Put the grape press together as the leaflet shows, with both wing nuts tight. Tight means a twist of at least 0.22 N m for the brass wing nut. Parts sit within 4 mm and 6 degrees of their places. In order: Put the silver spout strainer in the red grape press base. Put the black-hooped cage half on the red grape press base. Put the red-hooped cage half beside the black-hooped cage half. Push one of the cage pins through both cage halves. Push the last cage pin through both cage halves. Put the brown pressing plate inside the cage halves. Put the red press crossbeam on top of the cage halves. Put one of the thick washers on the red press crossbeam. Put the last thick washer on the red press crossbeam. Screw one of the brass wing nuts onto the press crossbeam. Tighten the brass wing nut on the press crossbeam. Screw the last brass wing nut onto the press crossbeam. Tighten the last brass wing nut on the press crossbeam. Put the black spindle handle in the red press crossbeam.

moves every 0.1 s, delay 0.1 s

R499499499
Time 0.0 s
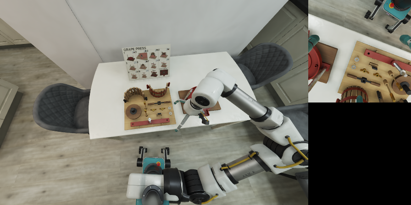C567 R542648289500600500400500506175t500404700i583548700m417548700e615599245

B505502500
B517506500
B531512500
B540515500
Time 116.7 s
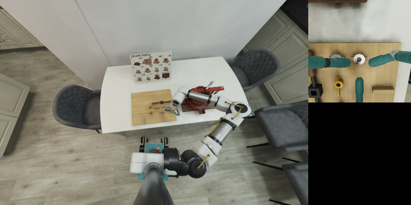C567 R542743329500600500458500409036t500476667i521512668m479512668e616640291

R500499500
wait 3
R499503499
R499508499
R499517499
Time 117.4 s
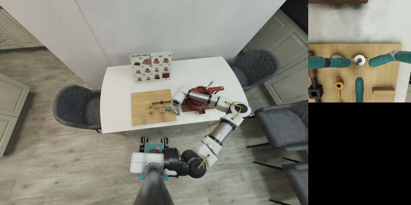C567 R542743329500600500458500409036t500476667i521512668m479512668e616641291

R499523499
R499523499
R499518499
R499511499
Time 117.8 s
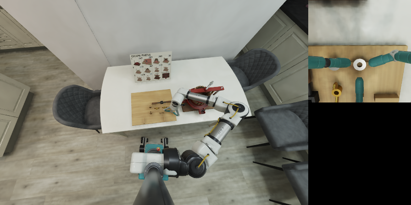C567 R542749329500600500458500409036t500476667i521512668m479512668e616644292

hold
R499501499
hold
hold
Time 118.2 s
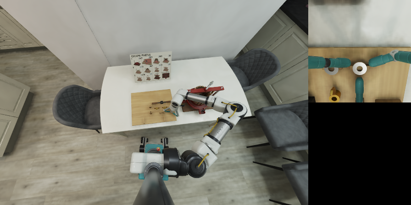C567 R542752329500600500458500409036t500476667i521512668m479512668e615645293

Rt500503500i498498500m503499500
Rt500505500i496497500m505498500
Rt500505500i496497500
Rt500505500i495498500m504497500
Rt500505500i495498500m504497500
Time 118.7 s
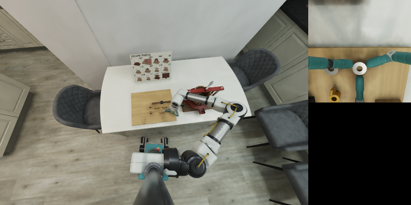C567 R542752329500600500458500409026t500481667i517509668m483510668e615645293

Rt500505500i495498500m504497500
Rt500501500i495497500m501500500
Rt500501499i497499498m502499498
Rt500503497i495497496m505497496
Ri495498496m505497497
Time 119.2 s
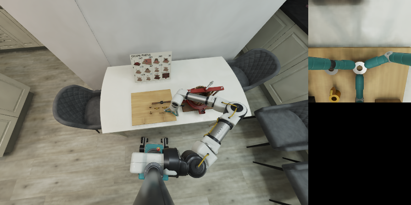C567 R542752329500600500458500409019t500485668i514508669m486508668e615645293

Rt500502499i497499498m503498499
R499497499
R499494499
R499490499
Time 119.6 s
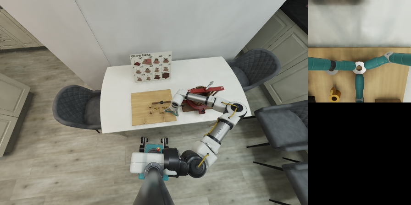C567 R542752329500600500458500409018t500486666i514508667m486508667e615645293

R499486499
R499485499
R499485499
R499489499
